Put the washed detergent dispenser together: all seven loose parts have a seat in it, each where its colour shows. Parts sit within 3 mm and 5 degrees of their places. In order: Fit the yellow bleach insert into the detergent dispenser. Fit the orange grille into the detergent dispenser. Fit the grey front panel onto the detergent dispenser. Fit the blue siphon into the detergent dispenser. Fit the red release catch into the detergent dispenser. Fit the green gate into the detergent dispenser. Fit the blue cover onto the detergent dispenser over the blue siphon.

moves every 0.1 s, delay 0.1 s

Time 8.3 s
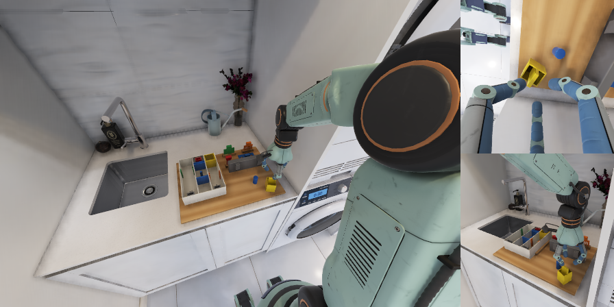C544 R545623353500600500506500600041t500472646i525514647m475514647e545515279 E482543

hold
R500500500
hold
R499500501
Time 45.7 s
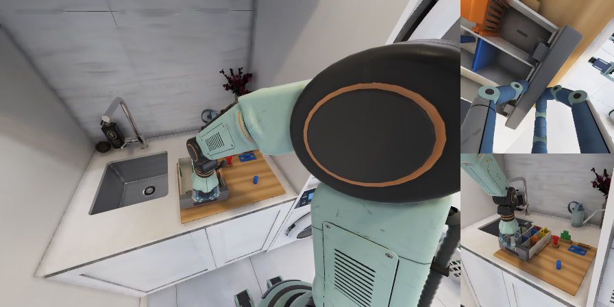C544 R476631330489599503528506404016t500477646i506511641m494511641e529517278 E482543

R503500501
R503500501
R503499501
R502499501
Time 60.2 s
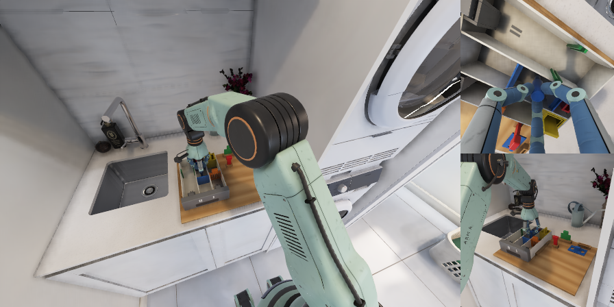C544 R466632366499600499469501595015t500486646i513508646m485508646e514537302 E482543

R500504500
R500504500
R500503500
hold
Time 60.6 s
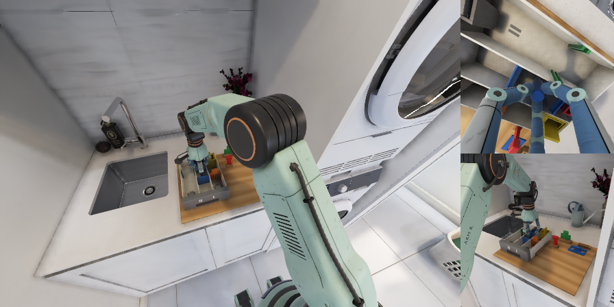C544 R466634366499600499469501595015t500486646i513508646m485508646e513537303 E482543

hold
Rt500511494i486491491m515492492
R500499500t500504499i495497498m505497498
R500497500t500499500i501500500m499500500
R500495500t500497500i503502500m497502500
R500494500t500495500i504502500m496503500
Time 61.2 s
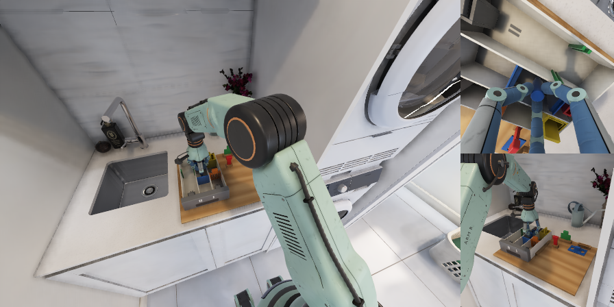C544 R466633366499600499469501595017t500485647i513508647m484509646e513537303 E482543

R500493500t500492500i507504500m494504500
Ri506503500m496503500
Ri504502500m499501500
hold
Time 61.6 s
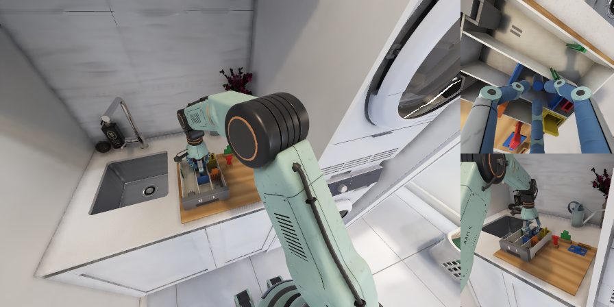C544 R466631366499600499469501595030t500477646i519512646m479512646e514536302 E482543

R500500500
R500499500t500494500i506503500m495503500
R500494500t500490500i509505500m491505500
R502489501
R512486507t500494500
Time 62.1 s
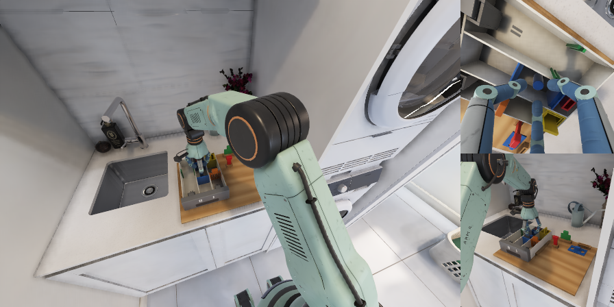C544 R466630366499600499469501595041t500471646i524514646m476514646e514536302 E482543

R524485514
R535488522500501500500
R543493526500501499500
R545496526
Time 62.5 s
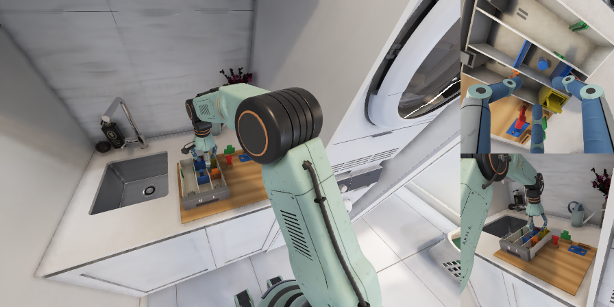C544 R476624372499600499470501595052t500465647i529517646m471517646e519534303 E482543

R543498525501500499500
R535500521
R527501516
R517503509
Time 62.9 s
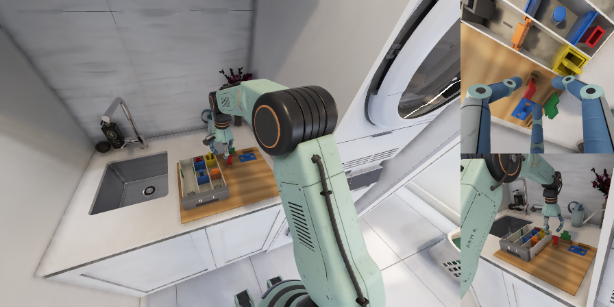C544 R494623382500600500470500595053t500465647i529517646m471517646e525535307 E482543

R508505504
hold
R500501501500501500500
hold
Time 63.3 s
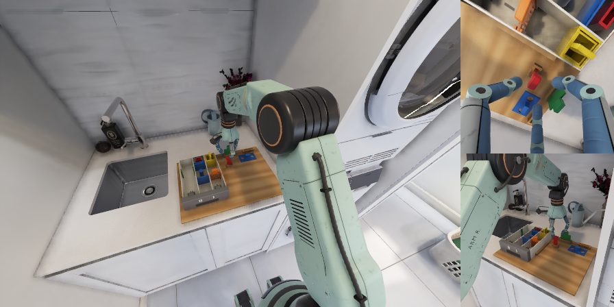C544 R498624385500600500470500595053t500465647i529517646m471517646e527536308 E482543

R500500500
Rt500505500i496498500m504498500
R500502500501500500500
R500505500501500499500t500505500i496498500
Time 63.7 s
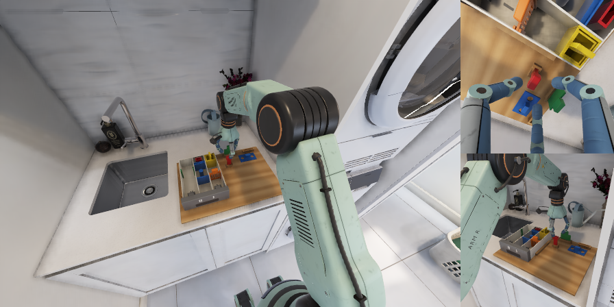C544 R498624385500600500471500596049t500468647i528516646m472516646e527536308 E482543

R500508500t500505500i496497500m504498500
R499511500t500505500i496497500m504498500
R500512499501500500500t500505500i496497500
R500512499t500505500i496498500m503498500
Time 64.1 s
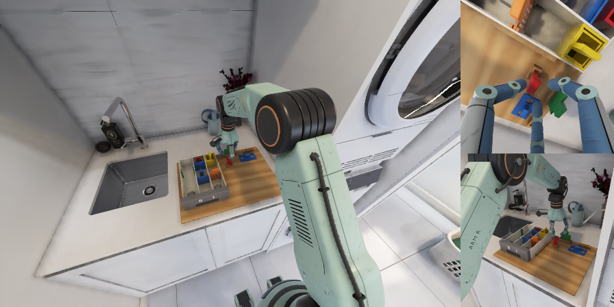C544 R498628385501600501471500596038t500474646i523513646m476514646e526537309 E482543

R500509500t500505500i496498500m503498500
R500506500t500505500i496498500m503498500
R500503500t500505500i496498500m503498500
Rt500505500i496498500m504498500
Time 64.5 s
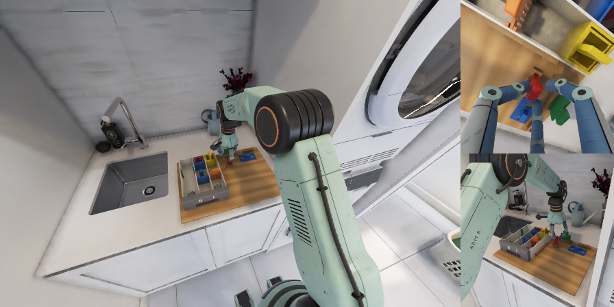C544 R498632385501600501471499596028t500480646i519511647m480512646e526537309 E482543

Rt500505500i496498500m504498500
Rt500499500i500499500m504498500
Rt500505498i494496497m505497498
Rt500513494i484490491m515491492
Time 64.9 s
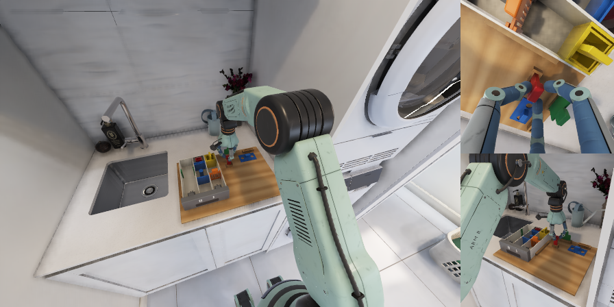C544 R498632385501600501471499596024t500481647i518511647m482511647e526537309 E482543

Rt500521489i475486484m522486485
Rt500522487i478485484m522485484
R500497501t500524486i484485488m516486488
R500494501t500522488i490485492m510486492
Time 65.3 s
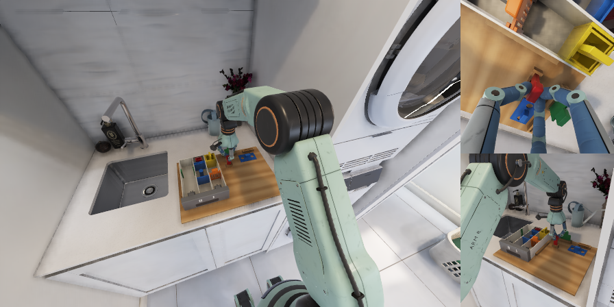C544 R498632385501600501471499596010t500483646i506509642m492509642e526537310 E482543

R500490501i491484492m510485492
R499486501t500523488i491483492m509484492
R499486500
R500489500t500523487i492483491
